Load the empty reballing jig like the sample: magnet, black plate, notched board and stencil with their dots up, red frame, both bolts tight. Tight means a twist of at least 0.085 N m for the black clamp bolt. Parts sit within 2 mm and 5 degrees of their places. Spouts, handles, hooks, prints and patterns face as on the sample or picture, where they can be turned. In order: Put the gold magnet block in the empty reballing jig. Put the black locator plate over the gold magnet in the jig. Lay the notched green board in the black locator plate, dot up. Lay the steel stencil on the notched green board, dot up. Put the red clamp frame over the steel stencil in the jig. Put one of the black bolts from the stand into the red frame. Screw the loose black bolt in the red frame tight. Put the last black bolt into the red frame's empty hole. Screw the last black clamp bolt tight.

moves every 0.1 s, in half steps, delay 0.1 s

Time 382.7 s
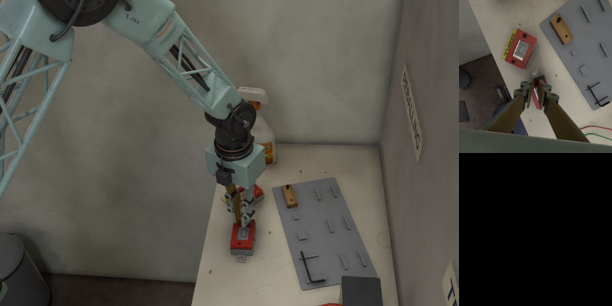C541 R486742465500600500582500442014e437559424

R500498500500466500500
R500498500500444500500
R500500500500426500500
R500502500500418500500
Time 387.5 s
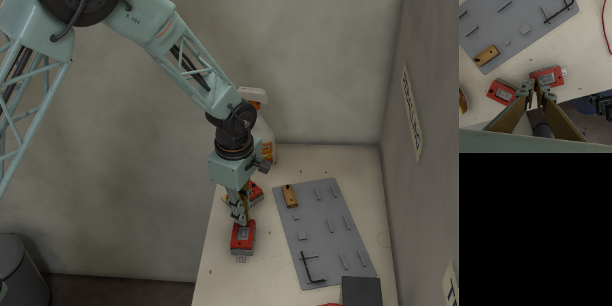C541 R486742466500600500429500430007e437559424

R499500497500582500500
R499500497500582500500
R498500499500584500500
R498500499500584500500
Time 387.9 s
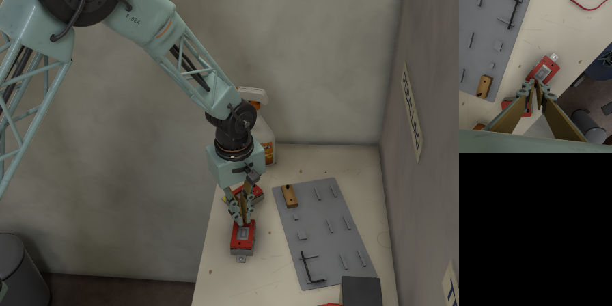C541 R486742466500600500401500483007e437559424

R498500499500582500500
R498500496500582500500
R497500498500582500500
R497500498499582502500
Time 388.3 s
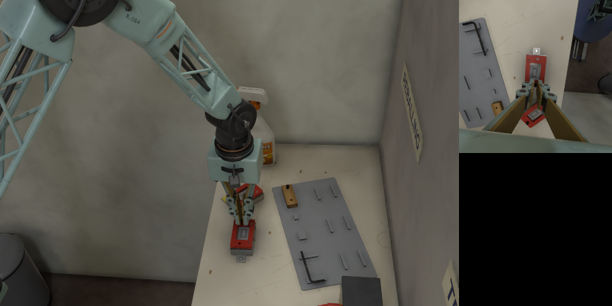C541 R487743466501600500409500542007e437559424

R497500498499582502500
R497500498499582502500
R497500498499582502500
R497500498499582502500
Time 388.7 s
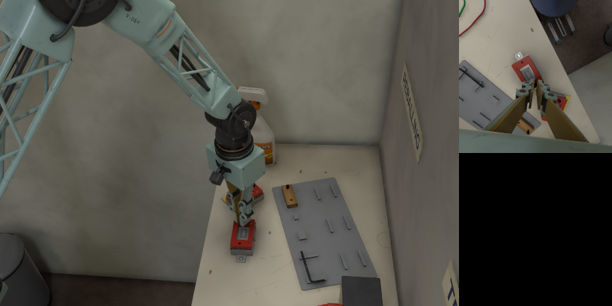C541 R487743466501600500443500582007e437559425

R497500498500584500500
R497500498502584501500
R496500500502582501500
R496500500499582502500
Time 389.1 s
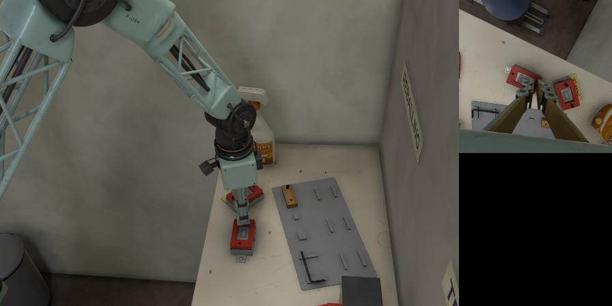C541 R487743466501600500500500600007e437559424

R496500500499582502500
R496500500502582501500
R496500500502582501500
R497500501501582503500
